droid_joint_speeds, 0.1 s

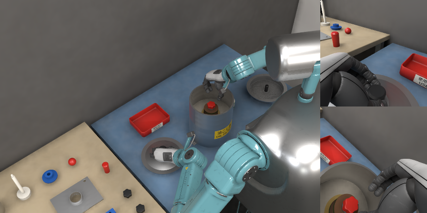R joints 78 15 -73 119 39 -109 83, 439 -5 230, 0 -1 -100, 100 6 0, 41, tips 15 19 124, 21 75 125, 4 75 125. L joints 6 40 -40 122 -25 -72 134, 456 236 48, 62 -35 -71, -49 -87 0, 23, tips 15 -28 124, 21 -67 125, 4 -66 124. Torso joints 295. Base. Camera -305 686 1283, 58 -34 -74, -57 -82 -6

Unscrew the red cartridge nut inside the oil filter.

[-0.10, 0.00, -0.29, -0.11, -0.21, 0.24, 0.11, 0.57, 0.000, 0.000, 0.000, 0.000, 0.000, 0.000, 0.000, 0.000, 0.000, -0.01, 0.01, 0.01, 0.00, 0.00, 0.01, 0.01, 0.91, 0.000, 0.000, 0.000, 0.000, 0.000, 0.000, 0.000, 0.000, 0.000, 0.001, 0.000, 0.000, 0.00]
